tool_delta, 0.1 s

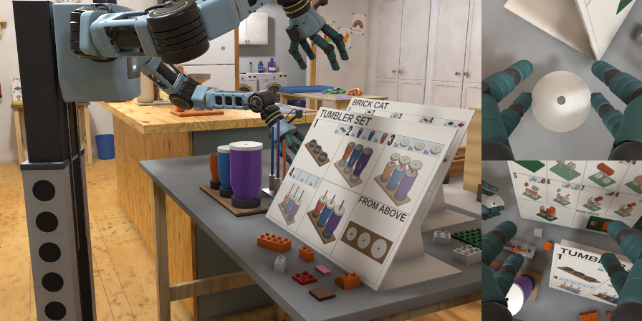R 192 9 1158, 47 80 38, 63 0 -78, 84, tips 19 -50 131, 19 51 131, -19 50 131, -19 -50 131. L 187 307 1457, 55 76 -34, -52 0 -85, 55, tips 18 36 131, 19 -35 131, -19 -38 131, -19 38 131. Base. Camera 386, 0 21 98, 100 1 0

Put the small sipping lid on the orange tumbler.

R500500500500500500501t500500500i500500500m500501500r500499500 L511527446486500516501t500500500i500499500m500504499r500495499 B500500500
